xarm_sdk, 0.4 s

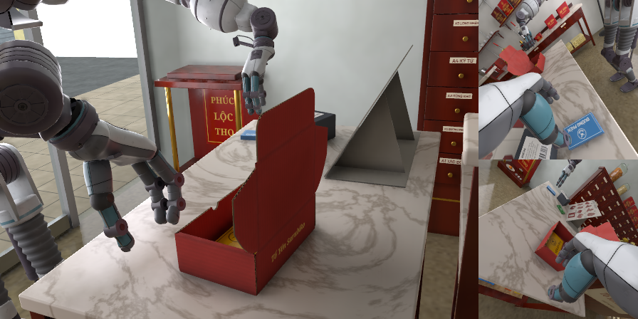R 636 -249 161, 26 -4 -97, 13 99 0, 60, tips 21 18 153, 30 98 155, 6 98 154. L 486 567 115, 11 -2 -99, -12 99 -4, 87, tips 21 -4 153, 30 -111 155, 6 -112 154. Base. Camera 1013 -736 482, -39 85 -36, 92 40 -6
right.set_servo_cartesian([635.6, -249.3, 161.4, -179.8, 15.0, 172.3])
right.set_gripper_position(426)
right.move_thumb(21.2, 17.9, 153.0)
right.move_index(29.7, 97.8, 154.7)
right.move_middle(5.9, 98.2, 154.4)
left.set_servo_cartesian([485.6, 566.9, 115.0, -177.8, 5.9, -172.7])
left.set_gripper_position(618)
left.move_thumb(21.5, -4.5, 153.3)
left.move_index(29.8, -111.2, 154.6)
left.move_middle(6.1, -111.6, 154.3)
base.move(0.0, 0.0, 0.0)

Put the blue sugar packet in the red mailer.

right.set_servo_cartesian([635.9, -249.4, 161.3, -179.8, 14.9, 172.3])
right.move_thumb(21.3, 17.7, 153.0)
right.move_index(29.7, 97.5, 154.7)
right.move_middle(5.9, 98.3, 154.3)
left.set_servo_cartesian([480.3, 584.9, 77.8, -178.3, 5.7, -172.5])
left.set_gripper_position(619)
left.move_thumb(21.5, -4.9, 153.3)
left.move_index(30.6, -111.7, 154.7)
left.move_middle(5.3, -111.7, 154.3)
base.move(0.1, 0.0, 0.0)
